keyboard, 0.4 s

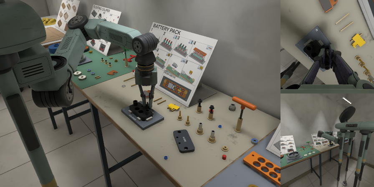R 2 516 785, 0 100 0, 100 0 -3, 12. Base. Camera 572, -3 52 86, 100 5 0

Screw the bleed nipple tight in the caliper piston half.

> q1 x12
